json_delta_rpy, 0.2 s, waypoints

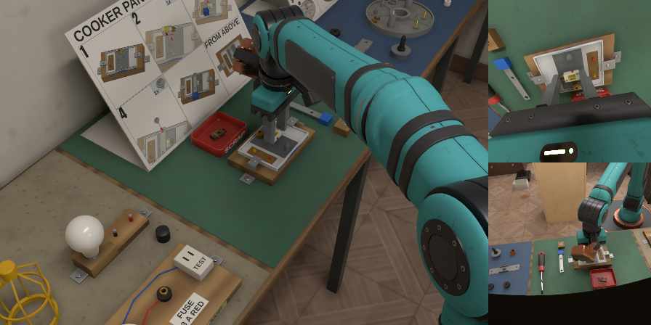R 459 -651 55, 0 0 -100, 36 93 0, 36. Camera 335 143 788, 16 -68 -72, -97 -23 0

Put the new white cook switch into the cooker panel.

{"arm": {"position": {"x": 0.8, "y": -0.4, "z": -3.6}, "grip": 0.24}}
